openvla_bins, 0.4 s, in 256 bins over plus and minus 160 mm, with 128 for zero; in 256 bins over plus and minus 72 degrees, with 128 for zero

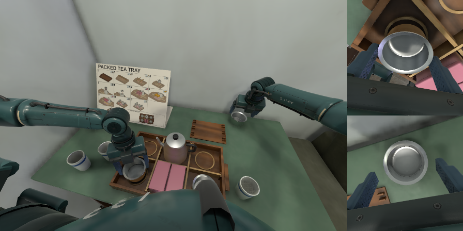R 359 -14 663, 10 46 88, 96 20 -21, 95. L -146 191 464, 6 85 53, 96 -19 20, 83. Base. Camera 528, 0 -73 -69

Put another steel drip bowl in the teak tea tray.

130 140 149 128 128 128 220 128 135 134 128 128 128 180 128 128 128
